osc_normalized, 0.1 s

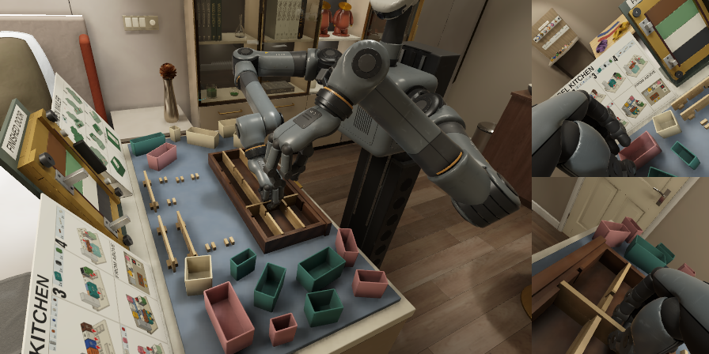R 448 87 55, -3 6 -100, -5 100 6, 1, tips 17 38 123, 24 55 124, 6 54 124, -14 43 56. L 553 301 309, 0 0 -100, -100 0 0, 15, tips 17 -31 123, 25 -63 124, 6 -63 125, -13 -41 66. Base. Camera 826 705 632, -41 -72 -56, -89 45 7

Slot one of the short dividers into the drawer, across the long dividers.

[0.000, 0.000, 0.010, 0.000, 0.000, 0.000, 0.97, -0.001, -0.021, 0.003, 0.000, 0.013, 0.003, 0.000, 0.013, 0.003, 0.000, 0.000, 0.000, 0.041, -0.052, -0.059, -0.001, 0.000, -0.007, 0.67, 0.000, 0.000, 0.000, 0.000, 0.000, 0.000, 0.000, 0.000, 0.000, 0.000, 0.000, 0.000, 0.000, 0.000, 0.000]
